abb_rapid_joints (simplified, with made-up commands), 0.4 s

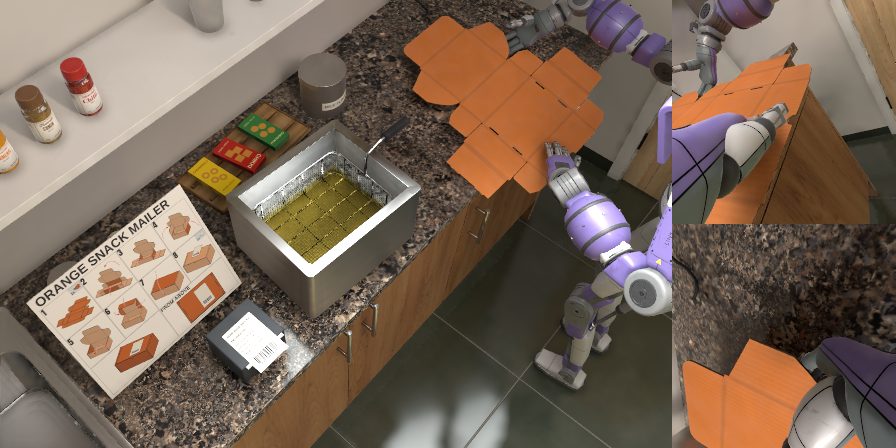R joints 42 13 -2 66 62 -68 93, 612 -119 1003, 39 92 4, 34 -10 -94, 96, tips 15 -12 123, 21 106 124, 4 106 125, -13 107 122. L joints -14 31 -12 124 53 -53 -42, 262 103 867, 11 -18 -98, -52 83 -21, 28, tips 56 -104 74, 26 -140 101, 4 -153 102, -17 -145 98. Torso joints 535. Base. Camera -14 1241 2234, 37 -41 -83, -75 -67 -1
T_ROB_R: MoveAbsJ [41.8,12.6,-1.8,65.7,61.6,-67.7,93.0], v10, fine, tool0;
T_ROB_R: g_MoveTo 96.0;
T_ROB_R: Set_thumb [15.1,-12.3,123.0];
T_ROB_R: Set_index [20.9,105.9,123.7];
T_ROB_R: Set_middle [3.7,106.0,125.0];
T_ROB_R: Set_ring [-12.5,106.8,121.6];
T_ROB_L: MoveAbsJ [-13.5,31.3,-12.3,123.8,53.3,-52.6,-41.7], v10, fine, tool0;
T_ROB_L: g_MoveTo 28.1;
T_ROB_L: Set_thumb [55.7,-103.5,74.4];
T_ROB_L: Set_index [26.2,-140.2,101.1];
T_ROB_L: Set_middle [4.1,-153.0,102.3];
T_ROB_L: Set_ring [-17.3,-144.8,97.7];
Set_torso [534.9];
Set_base [0.0,0.0,0.0];

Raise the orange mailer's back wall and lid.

T_ROB_R: MoveAbsJ [41.7,12.6,-1.8,65.6,61.8,-67.8,92.9], v10, fine, tool0;
T_ROB_R: Set_thumb [14.9,-12.0,123.1];
T_ROB_R: Set_index [20.9,106.3,123.5];
T_ROB_R: Set_middle [4.1,105.6,125.0];
T_ROB_R: Set_ring [-12.6,106.7,121.6];
T_ROB_L: MoveAbsJ [-8.7,28.3,-11.4,127.4,47.4,-58.0,-31.5], v150, fine, tool0;
T_ROB_L: Set_thumb [56.0,-103.4,74.5];
T_ROB_L: Set_index [26.5,-143.1,97.2];
T_ROB_L: Set_middle [4.0,-153.8,101.4];
T_ROB_L: Set_ring [-17.9,-144.3,97.7];
Set_base [-0.1,-0.2,0.0];
